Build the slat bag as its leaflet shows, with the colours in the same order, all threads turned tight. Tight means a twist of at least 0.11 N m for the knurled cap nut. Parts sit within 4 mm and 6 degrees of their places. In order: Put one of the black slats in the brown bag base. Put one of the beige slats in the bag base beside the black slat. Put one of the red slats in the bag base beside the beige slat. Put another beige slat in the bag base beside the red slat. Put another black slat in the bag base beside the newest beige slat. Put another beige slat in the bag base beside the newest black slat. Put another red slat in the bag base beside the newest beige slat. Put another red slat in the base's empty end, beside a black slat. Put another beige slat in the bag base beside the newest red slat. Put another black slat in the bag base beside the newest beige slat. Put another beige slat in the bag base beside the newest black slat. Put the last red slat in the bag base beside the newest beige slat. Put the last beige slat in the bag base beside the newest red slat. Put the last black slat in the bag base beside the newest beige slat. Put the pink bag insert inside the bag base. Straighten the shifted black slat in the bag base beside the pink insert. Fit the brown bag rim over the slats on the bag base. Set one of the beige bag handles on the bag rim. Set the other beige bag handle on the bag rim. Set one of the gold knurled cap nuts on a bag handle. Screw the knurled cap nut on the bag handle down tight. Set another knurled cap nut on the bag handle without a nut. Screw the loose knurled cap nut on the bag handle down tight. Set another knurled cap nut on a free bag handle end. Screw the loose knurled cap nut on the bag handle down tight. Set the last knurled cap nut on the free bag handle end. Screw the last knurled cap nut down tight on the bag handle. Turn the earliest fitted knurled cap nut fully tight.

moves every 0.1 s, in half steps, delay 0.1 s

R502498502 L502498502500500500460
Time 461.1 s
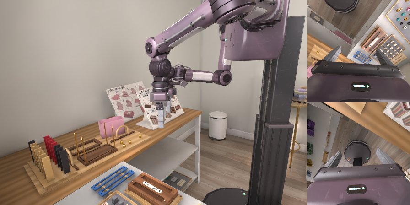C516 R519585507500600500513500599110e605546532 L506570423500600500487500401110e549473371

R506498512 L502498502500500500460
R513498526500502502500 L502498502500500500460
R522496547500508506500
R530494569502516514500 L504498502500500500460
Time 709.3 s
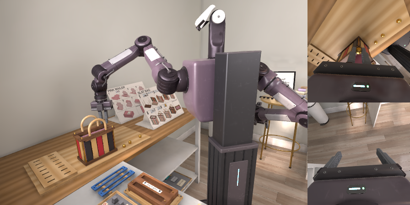C516 R680639552548573549571500430110e673580440 L424596493500600500599500486017e488493515

L502498498500616500500
L502498498500618500500e499528516
L499498496500618500500
L500498498500618500500e500514508
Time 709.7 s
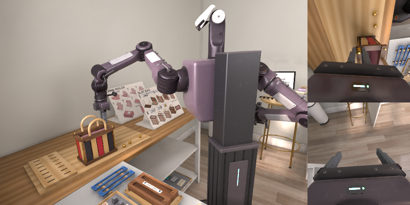C516 R680639552548573549571500430110e673580440 L424596493500600500551500414017e488499520

L502498498500618500500e500504502
L502498498500618500500
L502498498500618500500e500522510
L502498498500590500500e500504502
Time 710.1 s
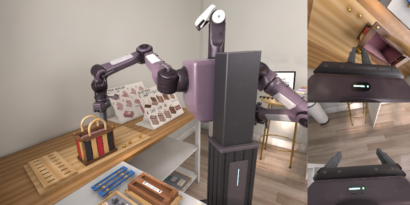C516 R680639551548573549571500430110e673580440 L424596493500600500466500406017e488503522

L502498498500544500500
hold
hold
L502498498500500500510
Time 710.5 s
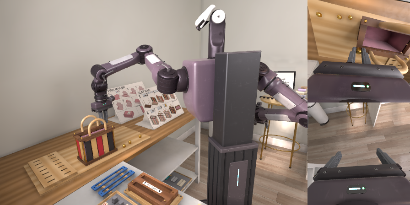C516 R680639552548573549571500430110e673580440 L424596493500600500439500421017e488504522

L502498498500500500509
hold
hold
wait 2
L500498498500490500500
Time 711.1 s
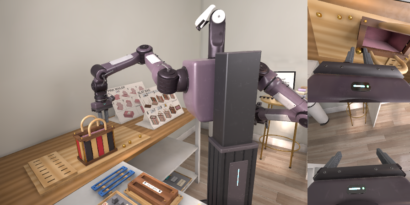C516 R680639551548573549571500430110e673580440 L424596493500600500439500421026e488504522

L500498498500450500500
L502500498500406500500
L502500498500386500500e501468484
L500498500500384500500
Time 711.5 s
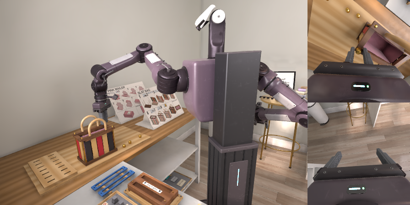C516 R680639552548573549571500430110e673580440 L424596493500600500482500402026e488502521

L500498500500384500500
L502498498500382502500e500468478
L502498498500382502500
L502498498500382500500
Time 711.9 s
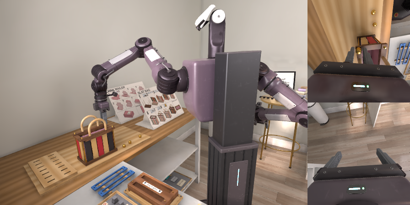C516 R680639552548573549571500430110e673580440 L424596493500600500565500424026e488494517

L502500498500382500500e495470472
L500500498500382500500
L500498498500384500500
L502498500500382500500e496470468
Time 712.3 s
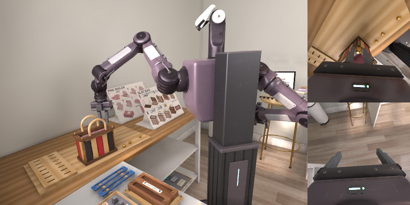C516 R680639551548573549571500430110e673580440 L424596493500600500600500503026e487488511

L502498500500382502500
L502498498500384502500
L502498498500384500500e493474463
L500500498500382500500
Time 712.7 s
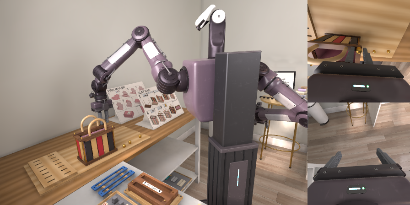C516 R680639551548573549571500430110e673580440 L424596493500600500561500579026e486482504

L500498498500382500500
L502498498500382500500
L502498500500382500500e490478457
L500498500500384500500
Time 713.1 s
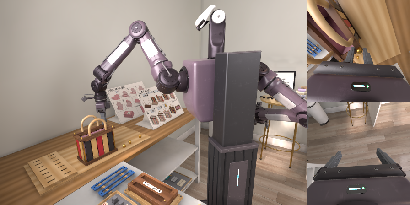C516 R680639551548573549571500430110e673580440 L424596493500600500476500597026e484476496

L500498498500384500500
L502500498500382500500e496494480
L502500500500384500500e500500498
L500498500498390500500
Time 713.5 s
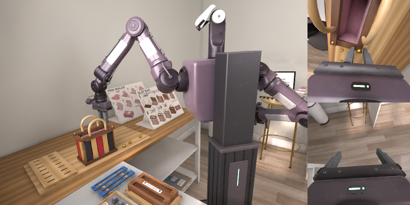C516 R680639551548573549571500430110e673580440 L424596493500600501410500543026e482473488

L500498498500432500500
L501498496500476500500
hold
hold
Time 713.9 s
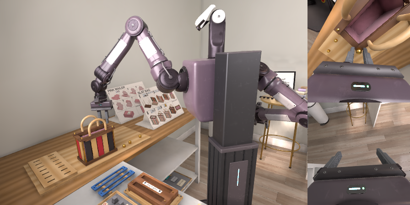C516 R680639551548573549571500430110e673580440 L424596493500600500400500502026e482472486

L502500500500502500474
hold
hold
L500498498
